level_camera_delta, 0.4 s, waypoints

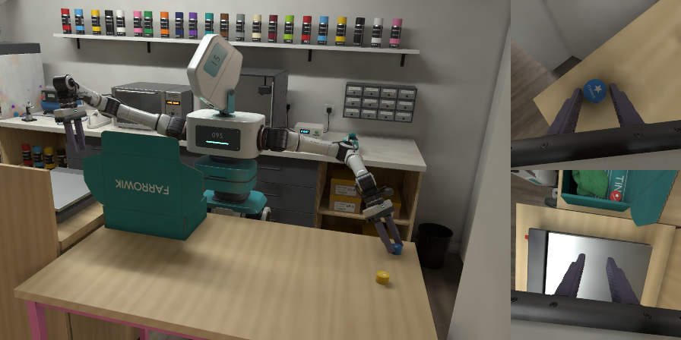R -689 465 1588, 14 99 -4, -26 0 -97, 40. L 540 725 1344, 40 81 -43, -74 1 -68, 52. Base. Camera 747, 1 32 95, 100 -4 0

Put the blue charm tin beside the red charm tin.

R500500500 L500500500500500500486 B500500500
